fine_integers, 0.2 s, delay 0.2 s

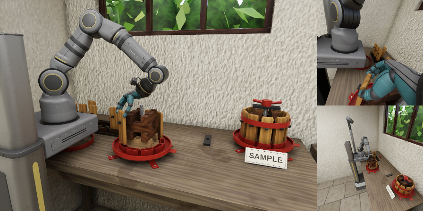R 143 -242 197, -41 28 -87, 57 82 0, 39, tips 12 11 104, 20 63 105, 5 63 105. Base. Camera -563 -678 444, 90 35 -26, 37 -93 0
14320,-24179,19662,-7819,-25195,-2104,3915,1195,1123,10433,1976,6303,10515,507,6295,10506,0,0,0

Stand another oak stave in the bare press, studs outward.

14680,-24290,18794,-7816,-25195,-2107,2416,1258,2620,10234,1918,5646,10414,522,5523,10311,1,-8,1
